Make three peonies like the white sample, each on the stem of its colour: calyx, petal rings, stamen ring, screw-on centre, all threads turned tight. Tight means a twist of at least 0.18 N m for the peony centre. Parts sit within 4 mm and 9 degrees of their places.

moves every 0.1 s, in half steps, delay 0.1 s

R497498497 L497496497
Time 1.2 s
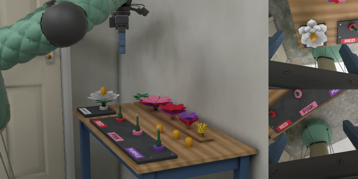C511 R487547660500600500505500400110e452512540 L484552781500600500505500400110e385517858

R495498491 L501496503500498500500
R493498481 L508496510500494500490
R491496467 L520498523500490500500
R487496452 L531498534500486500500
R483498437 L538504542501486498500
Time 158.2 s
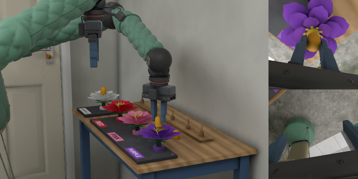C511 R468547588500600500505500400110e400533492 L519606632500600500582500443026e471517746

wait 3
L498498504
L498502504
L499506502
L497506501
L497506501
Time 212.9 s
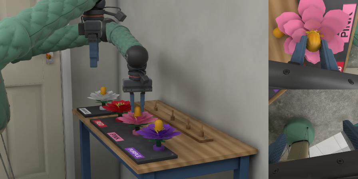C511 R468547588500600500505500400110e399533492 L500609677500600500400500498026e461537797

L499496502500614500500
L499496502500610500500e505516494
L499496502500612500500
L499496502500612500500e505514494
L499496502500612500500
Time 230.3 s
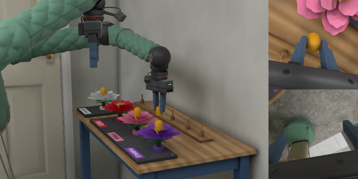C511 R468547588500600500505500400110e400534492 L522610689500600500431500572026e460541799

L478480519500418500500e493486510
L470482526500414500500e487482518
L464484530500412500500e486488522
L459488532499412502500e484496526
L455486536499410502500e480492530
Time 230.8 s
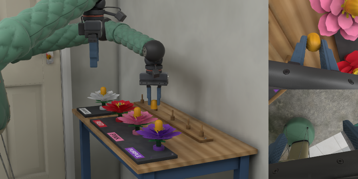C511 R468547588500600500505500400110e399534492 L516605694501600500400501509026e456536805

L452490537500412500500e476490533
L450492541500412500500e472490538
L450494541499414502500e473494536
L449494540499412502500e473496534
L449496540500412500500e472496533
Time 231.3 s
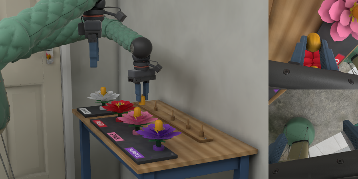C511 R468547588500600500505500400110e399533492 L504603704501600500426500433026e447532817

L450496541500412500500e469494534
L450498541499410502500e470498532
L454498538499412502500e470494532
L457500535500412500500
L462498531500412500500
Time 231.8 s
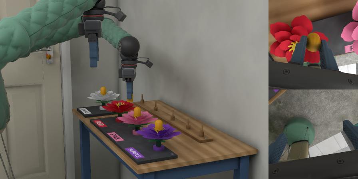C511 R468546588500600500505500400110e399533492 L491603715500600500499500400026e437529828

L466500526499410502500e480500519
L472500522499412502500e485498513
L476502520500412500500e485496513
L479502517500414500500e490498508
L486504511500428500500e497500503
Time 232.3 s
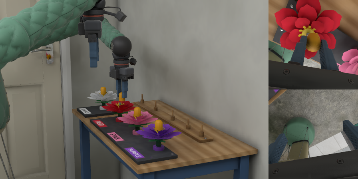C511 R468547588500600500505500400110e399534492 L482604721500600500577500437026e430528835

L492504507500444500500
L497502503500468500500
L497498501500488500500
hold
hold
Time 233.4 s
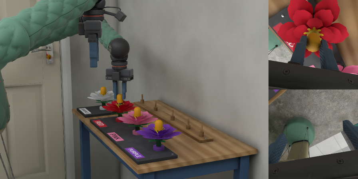C511 R468547588500600500505500400110e399534492 L481606722500600500594500467026e429528835

L497508501
hold
L499500502
L497498501
hold
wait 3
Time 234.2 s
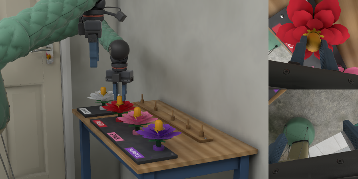C511 R468547588500600500505500400110e399534492 L481608722500600500594500467026e430529835

hold
L497498501498544499500
L497498501500590500500e507516499
L497498501500610500500
L497498501498608499500e506514496
L497498501500610500500
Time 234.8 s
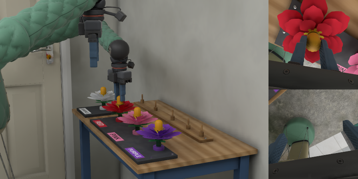C511 R468547588500600500505500400110e399533492 L481608722500600500557500418026e430531836

L497498501500608500500e506510496
L497498501500608500500
L497498501500610500500e505508498
L497498501500608500500
L497498501500612500500
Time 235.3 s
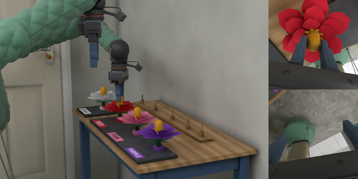C511 R468546588500600500505500400110e399534492 L481608722500600500462500408026e430533836

L497498501500612500500e505510498
L497498501500608500500
L497498501500610500500
L497498501500608500500e509514495
L497498501500610500500
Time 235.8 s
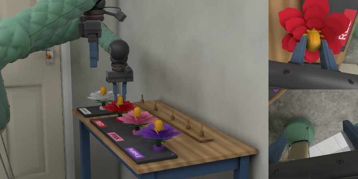C511 R468547588500600500505500400110e399534492 L481608722500600500401500485026e430536837

L497498501500608500500e506508496
L497498501500610500500
L497498501500608500500e506510496
L497498501500608500500
L497498501500608500500e505506498
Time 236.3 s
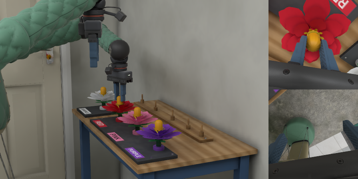C511 R468546588500600500505500400110e399534492 L481608722500600500442500582026e430538837

L497498501500608500500
L497498501500612500500
L497498501500610500500e505510498
L497498501500610500500
L497498501500608500500e505508498
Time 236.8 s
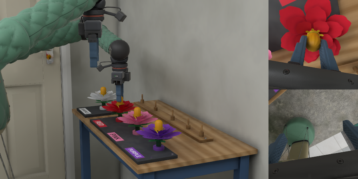C511 R468547588500600500505500400110e399534492 L481608722500600500538500592026e430539837

L497498501500602500500
L497498501500566500500
hold
hold
hold
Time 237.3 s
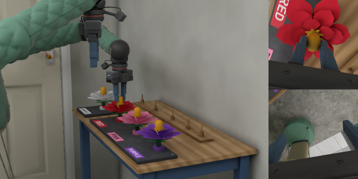C511 R468547588500600500505500400110e399534492 L481608722500600500577500563026e430540837

L497498501500454500510e503496499
L499498502500408500507
L499498502500388500500
L498496504500388500500e503496497
L497498503500386500500
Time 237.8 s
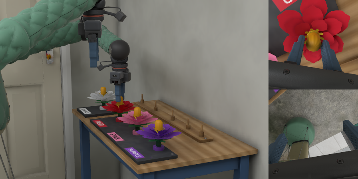C511 R468547588500600500505500400110e399534492 L481608722500600500515500599033e430539837

L497498501500386500500e503492497
L499498502500388500500
L499496502501388498500
L497498501500388500500e508498493
L497498501500386500500
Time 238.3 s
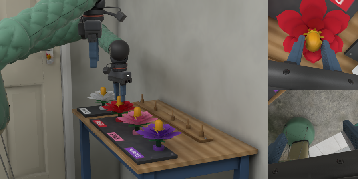C511 R468547588500600500505500400110e399534492 L481608722500600500429500570033e430538837

L499496502500386500500e504490495
L497498501500386500500
L497496501500388500500
L497498501500390500500e507498494
L498498504500388500500
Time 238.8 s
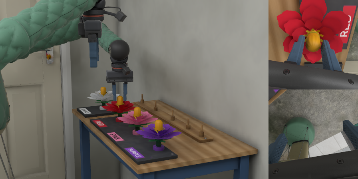C511 R468547588500600500505500400110e399534492 L481608722500600500407500464033e430536836

L499496502500388500500e504488495
L497498501500386500500
L497498501500388500500
L497498501500386500500e503494497
L499498502498386499500
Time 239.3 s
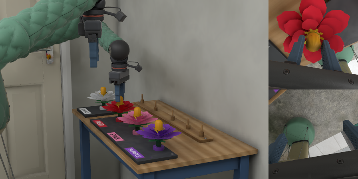C511 R468547588500600500505500400110e399534492 L481608722500600500484500401033e430533836

L497496501498388499500e506494492
L497498503500402500484
L499498502500482500500
L499500502500562500500e506508496
L499500502500606500500
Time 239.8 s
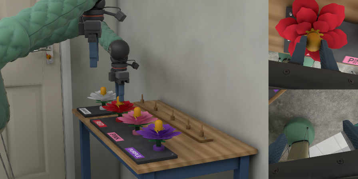C511 R468547588500600500505500400110e399533492 L481608722500600500532500405026e430532836

L499500502500612500500e505510498
L499500502500616500500
L499500502500616500500e509514495
L499500502500616500500
L499500502500614500500e508512497
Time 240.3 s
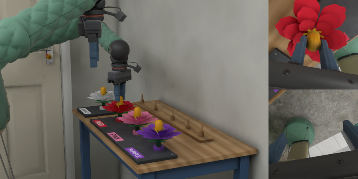C511 R468546588500600500505500400110e399534492 L481608722500600500435500424026e430534836

L499500502500614500500
L499500502500616500500e506508496
L497500501500612500500
L497500501500614500500e505510498
L497500501498616499500
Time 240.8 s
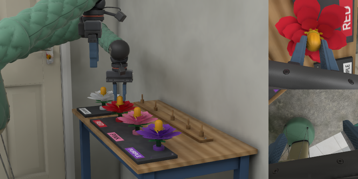C511 R468547588500600500505500400110e399534492 L481608722500600500401500517026e430536836

L497500501498616499500e506512496
L497500501500612500500
L497500501500612500500e505508498
L497500501500612500500
L497500501500612500500e505512498
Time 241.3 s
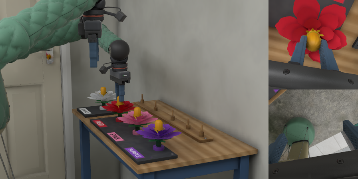C511 R468547588500600500505500400110e399534492 L481608722500600500466500594026e430538837

L497500501500612500500
L497500501500614500500e505510498
L497500501500614500500
L497500501500606500500e505508498
L497500501500564500500
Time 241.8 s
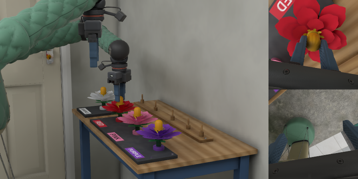C511 R468546588500600500505500400110e399534492 L481608722500600500570500571026e430540837

L497498501500526500500
hold
hold
L498498504500456500510
L498498504500414500507e503498497
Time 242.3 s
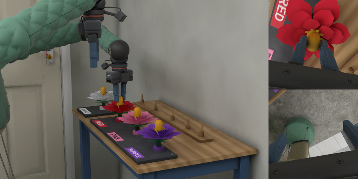C511 R468547588500600500505500400110e399534492 L481608722500600500576500565026e430540837

L498498504500396500500
L497500501500396500500e507500494
L497498501500396500500
L499498502500396500500e504492495
L499498502500398500500
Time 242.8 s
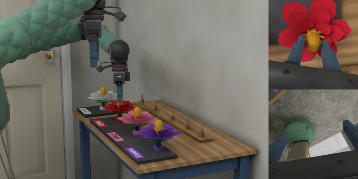C511 R468547588500600500505500400110e399533492 L481608722500600500492500600033e430539837

L497496501500396500500
L497496501500394500500e507498494
L499498502500396500500
L499498502500396500500e504492495
L497500501500398500500
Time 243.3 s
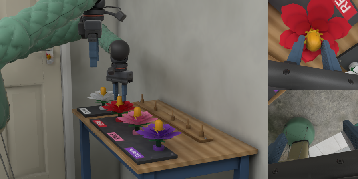C511 R468546588500600500505500400110e399533492 L481608722500600500414500551033e430537837

L497496501500396500500
L497496501500396500500e507498494
L497498503500396500500
L497498501500398500500e504490495
L499498502500398500500
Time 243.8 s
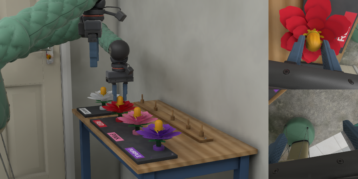C511 R468547588500600500505500400110e399534492 L481609722500600500413500451033e430535836

L499496502500396500500
L497498501500398500500e507498494
L497498501500396500500
L497498501500396500500e504490495
L497498501500396500500
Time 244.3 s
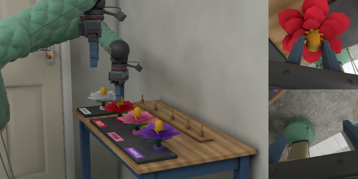C511 R468547588500600500505500400110e399533492 L481608722500600500481500402033e430534836

L499496502500396500500
L499496502498414499484e504498495
L498498504498484499500
L497498503500566500500
L497500501500604500500e506508496
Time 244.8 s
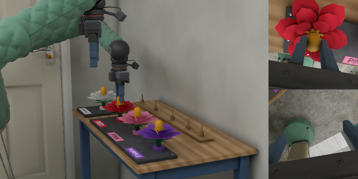C511 R468547588500600500505500400110e399533492 L481608722500600500524500403026e430533836

L497500501500614500500
L497500503500614500500
L497500503500616500500e509516495
L497500503501614498500
L497500503500616500500e505506498
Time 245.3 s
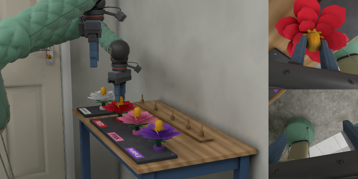C511 R468546588500600500505500400110e399534492 L481608722500600500435500424026e430534836

L497500503500612500500
L498500504501612498500
L498500504500614500500e510512493
L498500504500612500500
L498500504501612498500e506508496
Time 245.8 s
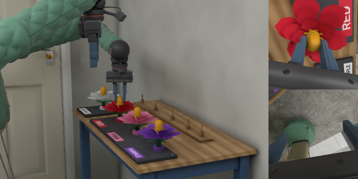C511 R468546588500600500505500400110e399533492 L481608722500600500404500527026e430537837

L498500504501614498500
L498500504501612498500e507510494
L498500504501614498500
L498500504500612500500e506508496
L499500502500614500500
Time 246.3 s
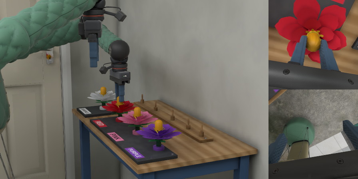C511 R468547588500600500505500400110e399533492 L481608722500600500465500594026e430538837

L499500502498614499500e503506497
L499500502498612499500
L499500502500612500500
L499500502500606500500e504508500
L499500502498568499500
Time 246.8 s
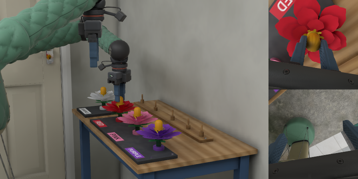C511 R468546588500600500505500400110e400534492 L481608722500600500564500577026e430540837

hold
hold
L499500502500500500500
hold
L497498501
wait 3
L499498502500456500510
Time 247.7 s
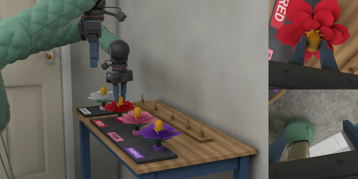C511 R468547588500600500505500400110e399534492 L481608722500600500578500563026e430540837

L499498502500412500507e506502496
L499500502500392500500e503494497
L497500501500386500500
L497498501500386500500
L499494502500386500500e503492497
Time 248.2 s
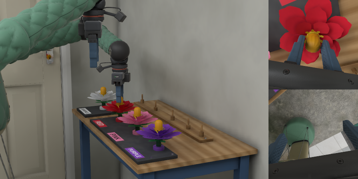C511 R468547588500600500505500400110e399534492 L481609722500600500505500600033e430539837

L498496504500388500500
L497496501501388498500
L497500501500386500500e508500493
L497498501500388500500
L499498502500390500500e504490495
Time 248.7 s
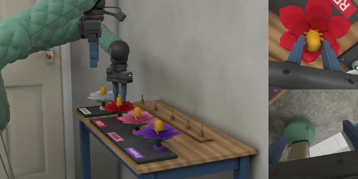C511 R468546588500600500505500400110e399534492 L481608722500600500417500555033e430537837

L497498501500388500500
L497496501500388500500
L497498501500386500500e507498494
L498498504500388500500
L499496502500386500500e504490495
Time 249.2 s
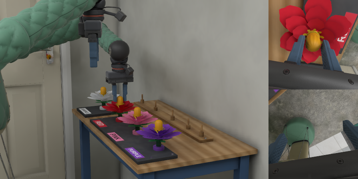C511 R468546588500600500505500400110e399534492 L481608722500600500415500447033e430535836

L497498501500386500500
L497498501500388500500e505494494
L497498501498390499500
L499496502498386499500e505496494
L499498502500386500500
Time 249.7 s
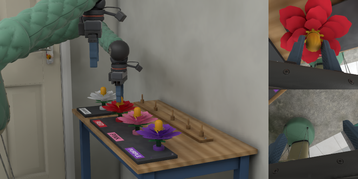C511 R468547588500600500505500400110e399534492 L481609722500600500492500400033e430533836

L497498501500396500484e505490494
L497498501500474500500
L497496501500558500500
L498496504500604500500e504510500
L498496504500614500500
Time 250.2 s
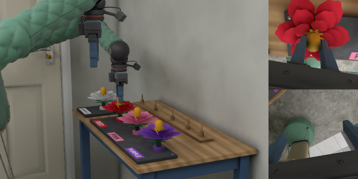C511 R468547588500600500505500400110e399534492 L481609722500600500515500401026e430532836

L498496504500612500500e509514495
L499496502500612500500
L497496501500612500500e505506498
L497496501500610500500
L497496503500614500500e506512496
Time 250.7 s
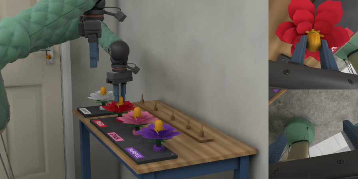C511 R468547588500600500505500400110e399534492 L481609722500600500416500446026e430535836

L497496503500612500500
L497496503500614500500e506508496
L497496503500614500500
L497496501500612500500e505506498
L497496503500616500500
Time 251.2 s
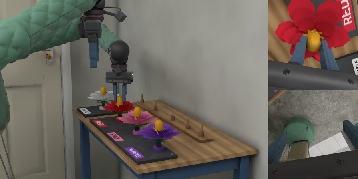C511 R468547588500600500505500400110e399534492 L481609722500600500406500535026e430537837

L497496503500616500500
L497496503500612500500e506510496
L497496503500612500500
L497496503500612500500e507508494
L497496503500610500500
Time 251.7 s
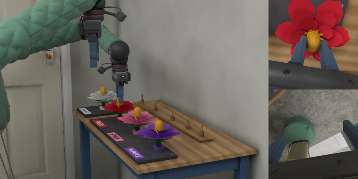C511 R468547588500600500505500400110e399534492 L481609722500600500485500599026e430539837

L497496503500612500500e507508494
L497496503500614500500
L497496503500608500500e507508494
L497496503500570500500
L497496503500528500500
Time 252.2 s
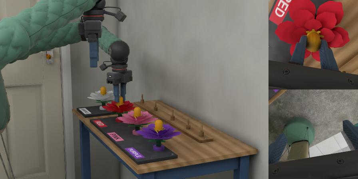C511 R468547588500600500505500400110e399534492 L481609722500600500574500567026e430540837

hold
L497496503500500500500
hold
L497496503500494500510
L497496503500458500507
L497496503500414500500e504496495
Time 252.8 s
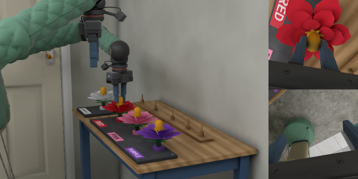C511 R468547588500600500505500400110e399534492 L481609722500600500570500572033e430541837

L499498502500392500500
L499498502500388500500e504492495
L499498502500386500500
L499496502500388500500
L497498501500386500500e508498493
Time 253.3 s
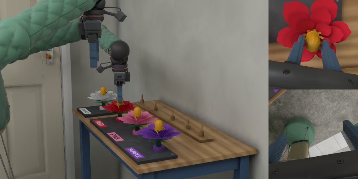C511 R468547588500600500505500400110e399534492 L481609722500600500475500597033e430539837

L497498501500388500500
L497496501500388500500e505492494
L499498502500388500500
L499498502500388500500e504492495
L497498501500390500500
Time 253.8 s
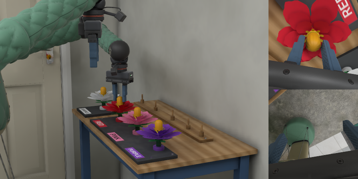C511 R468547588500600500505500400110e399534492 L481609722500600500404500527033e430536837

L497496501500388500500
L497498501500388500500e507498494
L498498504500388500500
L497498501500388500500e505492494
L497498501500388500500
